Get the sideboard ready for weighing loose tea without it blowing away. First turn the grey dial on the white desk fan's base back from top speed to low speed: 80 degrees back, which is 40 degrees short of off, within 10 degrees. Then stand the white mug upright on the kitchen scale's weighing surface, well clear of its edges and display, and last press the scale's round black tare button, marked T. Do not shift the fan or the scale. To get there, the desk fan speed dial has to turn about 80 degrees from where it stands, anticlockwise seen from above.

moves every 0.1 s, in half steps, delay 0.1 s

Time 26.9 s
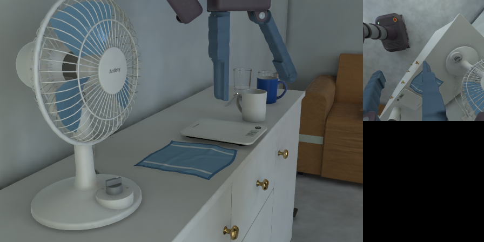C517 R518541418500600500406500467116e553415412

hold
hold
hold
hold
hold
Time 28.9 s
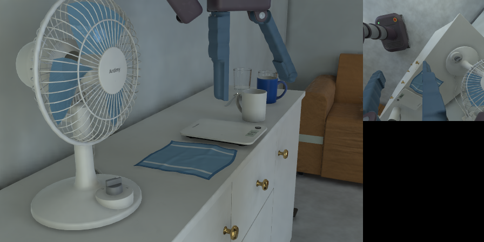C517 R518541418500600500406500467116e553415412

R500502498503494505484
R498504498507486507500
R497508495511482510486
R497512493514478514500
R495514493515474517492
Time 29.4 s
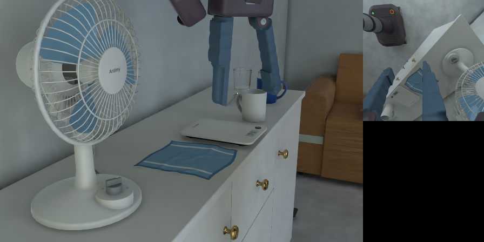C517 R517544417492599506411495454092e555416406

R493512493515474517500
R495514493515474517492
R491514492515474517500
R495516493515474517492
R493514493515474517500
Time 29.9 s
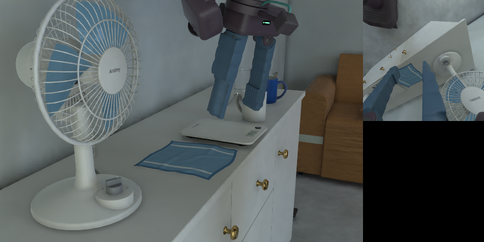C517 R514548415473595515427490433068e559420395

R493512493515474517492
R495514493515474517500
R493514491515474517495
R493514491515476517500
R487514492517478517500
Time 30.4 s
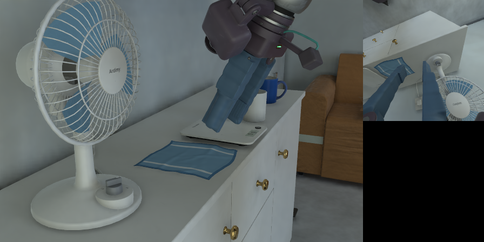C517 R512553413455587519447491415055e562430383

R473516491517484517500
R461520492517494517500
R455522493516502515500
R452520494514508514500
R450516494512512516500
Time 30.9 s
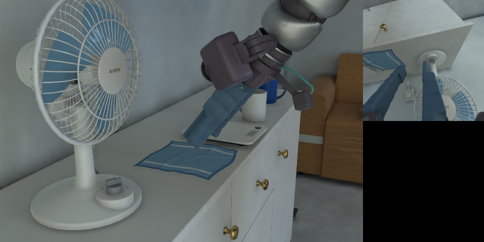C517 R500559411443577529452497412055e566449363

R464512496508510511500
R477508494505506509500e513538484
R484506497503504507500e501520496
R485508495503504505500e496518499
R485508495503504505500e488514502
